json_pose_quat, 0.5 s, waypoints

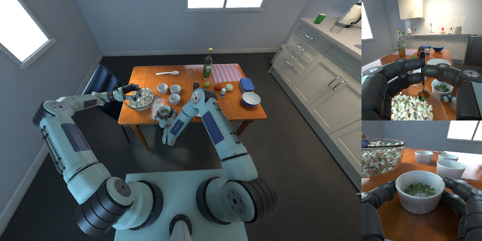R 677 91 782, 97 14 -21, 14 -99 0, 85, tips 0 -57 176, 15 51 178, -15 49 178. L 731 251 961, 28 -96 -4, -96 -28 3, 0, tips 0 13 158, 15 -8 160, -15 -8 160. Camera 41 -3 1575, 56 -3 -82, -5 -100 0
{"right": {"position": [0.677, 0.091, 0.782], "rotation": [0.044, -0.776, -0.055, -0.627], "gripper": 0.085, "thumb": [0.000, -0.057, 0.176], "index": [0.015, 0.051, 0.178], "middle": [-0.015, 0.049, 0.178]}, "left": {"position": [0.731, 0.251, 0.961], "rotation": [0.422, 0.583, -0.425, 0.549], "gripper": 0.000, "thumb": [0.000, 0.013, 0.158], "index": [0.015, -0.008, 0.160], "middle": [-0.015, -0.008, 0.160]}}

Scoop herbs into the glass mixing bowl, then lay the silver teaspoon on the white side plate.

{"right": {"rotation": [0.045, -0.777, -0.055, -0.626], "gripper": 0.071, "thumb": [0.000, -0.047, 0.176], "index": [0.015, 0.044, 0.177], "middle": [-0.015, 0.042, 0.177]}, "left": {"position": [0.705, 0.160, 0.963], "rotation": [0.315, 0.694, -0.455, 0.461], "thumb": [0.000, 0.010, 0.157], "index": [0.015, -0.005, 0.158], "middle": [-0.015, -0.007, 0.159]}}
